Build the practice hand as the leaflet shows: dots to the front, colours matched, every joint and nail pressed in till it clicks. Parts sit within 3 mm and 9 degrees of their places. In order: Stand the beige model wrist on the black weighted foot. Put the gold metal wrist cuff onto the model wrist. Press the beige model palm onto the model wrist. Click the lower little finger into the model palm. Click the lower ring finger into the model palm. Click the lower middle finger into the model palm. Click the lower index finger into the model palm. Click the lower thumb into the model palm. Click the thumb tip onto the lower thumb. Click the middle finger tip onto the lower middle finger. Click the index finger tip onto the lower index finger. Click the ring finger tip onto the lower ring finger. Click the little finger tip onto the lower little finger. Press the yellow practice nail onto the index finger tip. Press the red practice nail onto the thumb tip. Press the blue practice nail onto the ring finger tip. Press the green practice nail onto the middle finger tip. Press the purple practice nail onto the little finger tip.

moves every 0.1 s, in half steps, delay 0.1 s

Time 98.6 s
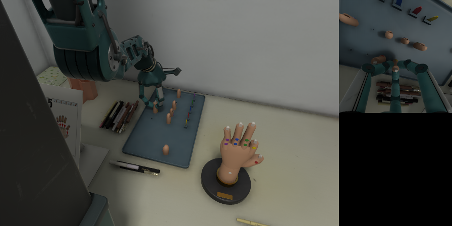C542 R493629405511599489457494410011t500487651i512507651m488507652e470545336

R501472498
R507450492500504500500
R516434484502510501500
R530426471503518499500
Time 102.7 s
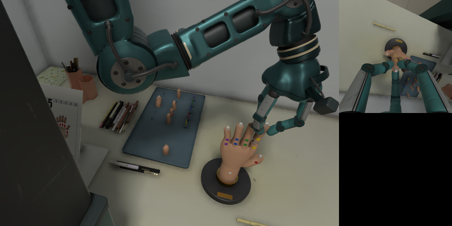C542 R556581330487599491411492545010t500487651i512507651m488507652e486543329

R500510500
R500510500
R500510500
R500510500
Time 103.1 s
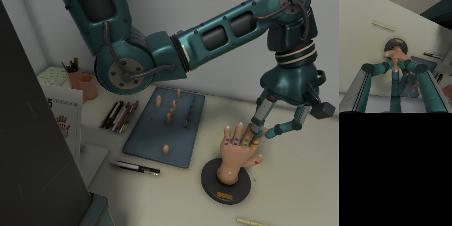C542 R556584330487599491411492545010t500487651i512507651m488507652e486543329

R500512500
R500514500
R500518500
R500522500
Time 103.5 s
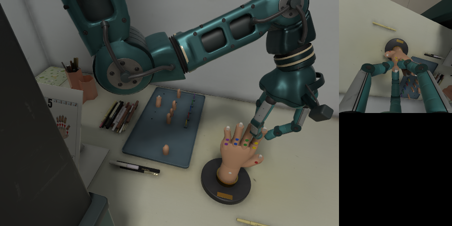C542 R556585330488599491411493545010t500487651i512507651m488507651e485543329

R498524499
R498526499
R502502501
hold
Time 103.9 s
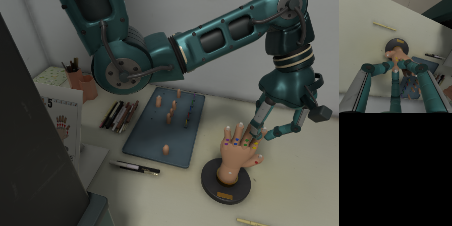C542 R556585330488599491411493545010t500487651i512507651m488507651e485543329

R503504499
hold
hold
hold
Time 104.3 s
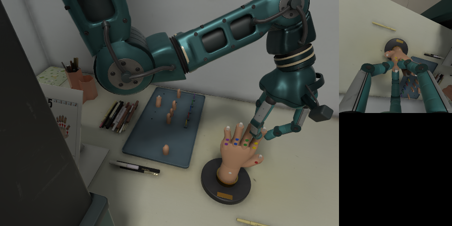C542 R556585330487599491411492545010t500487651i512507651m488507651e485544329

R502500501
hold
hold
hold
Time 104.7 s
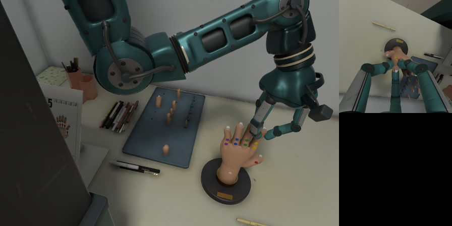C542 R556585330487599491411492545010t500487651i512507651m488507651e485544329

R500500500
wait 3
Rt500514492i481489487m519489487
Rt500504498i494497497m506497497
Rt500499500i501500500m499500500
Rt500499500
Rt500498500i501501500m499501500
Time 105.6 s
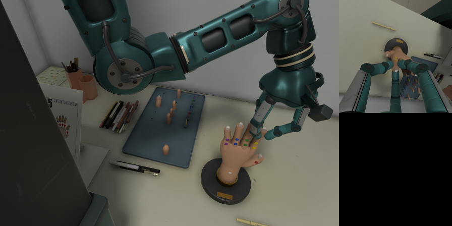C542 R556585330487599491411492545014t500485651i513508652m487508652e485544329

Ri501501500
Rm499501500
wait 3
R500498500
R500488500
R502476501t500499500i501500500m499500500
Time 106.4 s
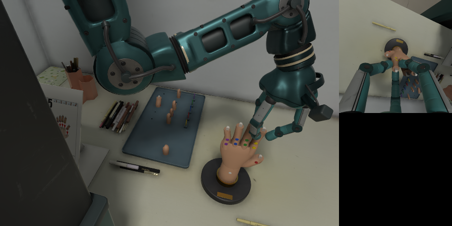C542 R556584330487599491411492545017t500484651i515508652m485509652e485544329

R499460506500496500500t500498500i501501500m499501500
R495452513499492502500
R487456523499486502500t500498501i501501501
R479470532499482502500m499501501
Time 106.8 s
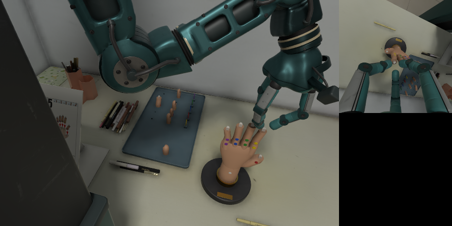C542 R555576332487599490409492542020t500482651i516509652m484509652e487543329

R468488548501476503500
R457504563501470503500i501500500
R445518581501462503500
R436528592501456503500
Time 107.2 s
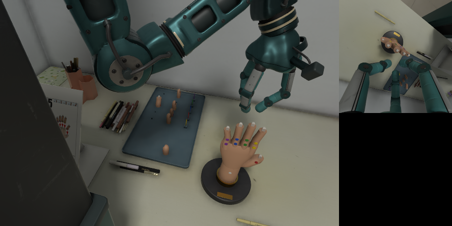C542 R548574343488599488403491524022t500481652i517510653m483510653e484544331

R432536599502454505500
R432540599502454505500
R432544599502456505500
R433546598501456507500
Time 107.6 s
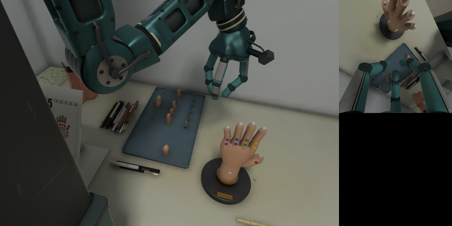C542 R534582363490598484401489491022t500481652i517510653m483510653e476545330

R433548598501456507500
R435548599502458508500
R435550599502458508500
R435554599502458508500
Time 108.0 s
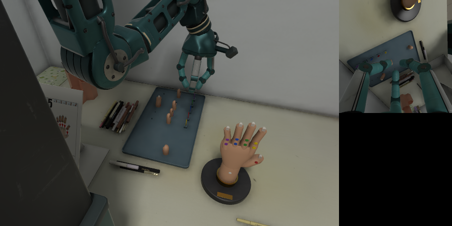C542 R520591383491598480409484461023t500481652i517510653m483510653e474545333

R436558597501458507500
R437558595501460507500
R439562592502460508500
R443566587502464508500
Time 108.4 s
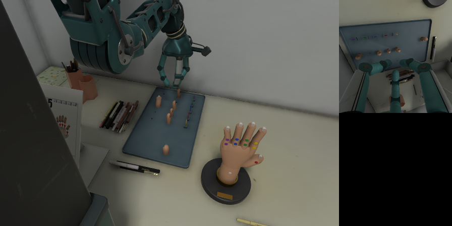C542 R507603402493597476426479436023t500481652i517510653m483510653e475543342

R454564573501470507500
R464560555502478505500
R478558536502486504500
R488552521503492502500
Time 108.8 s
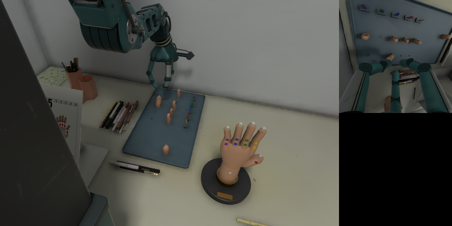C542 R498616416493596474441475423023t500481652i517510653m483510653e475540354

R494536510502496501500
R498522503
R500512500
R502506501
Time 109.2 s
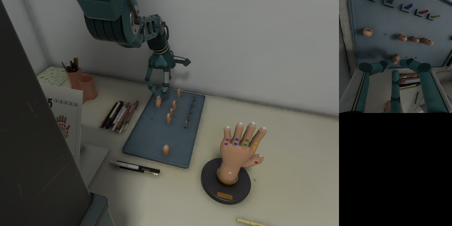C542 R496624418493596474443475421023t500481652i517510653m483510653e476537360

R502504501
hold
hold
R500500500t500499500
R498504499t500497500i502501500m497501500
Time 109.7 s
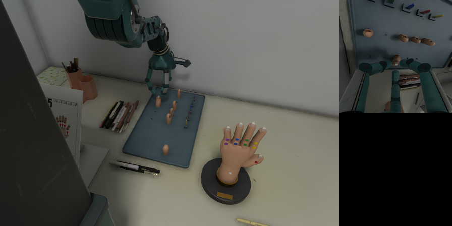C542 R496624418493597475443476421023t500481652i517510653m483510653e476537360

R499508497502498501500
R500516496i502501500
R499522493500498500500
R498526495
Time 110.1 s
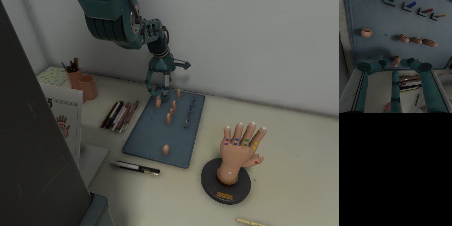C542 R496627417493597475444476421028t500478652i519511653m481511653e476537360

R497526494
R498520495
R499510497
hold
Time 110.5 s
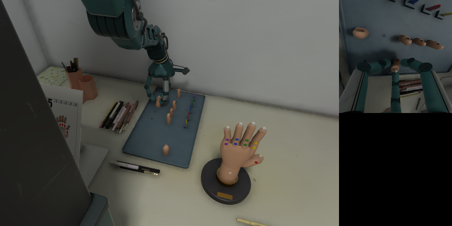C542 R496631416494597475444476421028t500478652i519511653m481511653e477536362

hold
Rt500502500i497499500m503498500
R500502500t500505500i496497500m505497500
hold
R500500500t500505500i495497500m505497499
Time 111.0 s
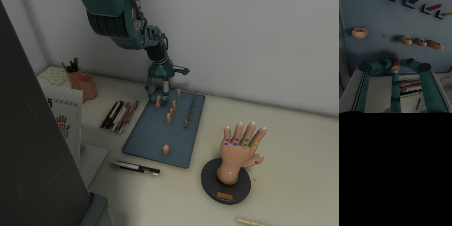C542 R496632416494597475444476421022t500481652i516509653m484509653e477536362

Rt500505500i495497500m506497499
Rt500505500i500500499m501499499
Rt500504498i493496496m507496496
Rt500512493i482490489m518490489
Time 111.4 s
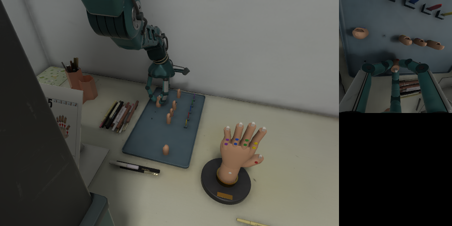C542 R496631416494597475444476421017t500485653i515509653m485509653e477536362

Rt500519488i472484481m527484481
Rt500521487i471483479m529484479
hold
hold
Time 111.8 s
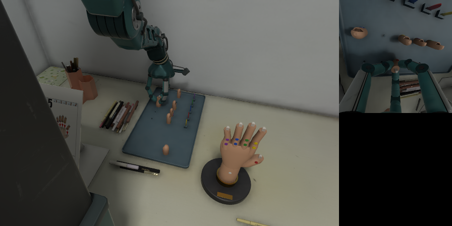C542 R496632416494597475444476421013t500486651i514508652m487508652e477536362

hold
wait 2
R500486500
R503472499
R509454492502504501500
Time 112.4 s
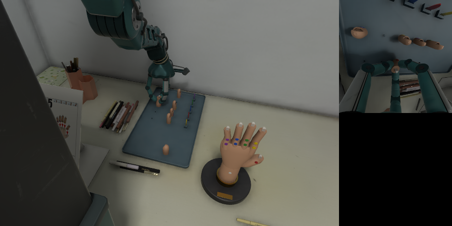C542 R496631416494597475444476421013t500487651i514508652m487508652e477537361

R519440479502508501500
R532436463503516499500
R547440451501522498500
R563442434501530498500
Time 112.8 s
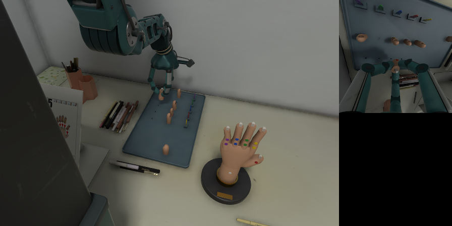C542 R500619412492597478440478424013t500487651i514508652m487508652e476541351

R576440423503538499500
R582442416502542501500
R586446413502542501500
R585450410502542501500
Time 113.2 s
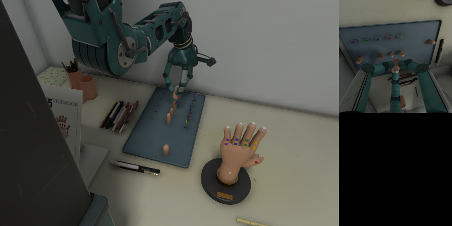C542 R514607398487598483422480440013t500487651i514508652m487508652e476544339

R585452410499544502500
R586454409499544502500
R588456410498544503500i471485479m529485479
R587458407498546503500i471485479m529485479
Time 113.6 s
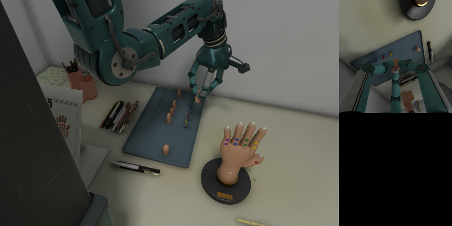C542 R532597380482598489408479466013t500487651i514508652m487508652e479544335

R587458407498546503500i471485479m529485479
R585462403495546504500i471485479m529485479
R583464402494546506500i471485479m529485479
R581468399495550509500i471485479m529485479
